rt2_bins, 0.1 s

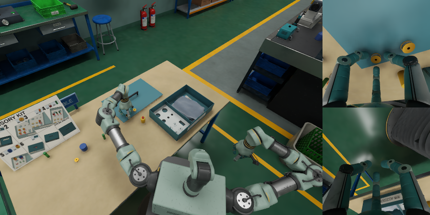R 329 -282 150, 1 0 -100, 1 100 0, 27, tips 0 -21 146, 19 11 147, -19 11 147. L 527 492 29, -11 -8 -99, 92 -39 -7, 41, tips 0 28 147, 25 -14 147, -25 -14 147. Base. Camera -182 113 1062, 63 11 -77, 23 -97 5

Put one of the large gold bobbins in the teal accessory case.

0 128 128 128 128 128 128 207 128 128 128 128 128 128 128 128 128 128 128 128 128 128 128 197 128 127 128 128 128 128 128 128 128 128 128 128
